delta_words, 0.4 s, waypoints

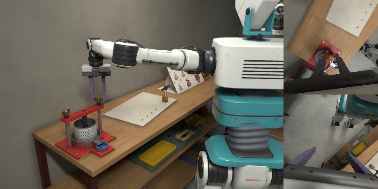R 672 294 1263, 0 100 0, -100 0 6, 128. L -210 442 1109, 0 100 0, 100 0 6, 41. Base. Camera 645, 0 36 93, 100 0 0

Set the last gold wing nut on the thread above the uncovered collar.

R right 0 L down 2 cw 16 open 13 B500500500
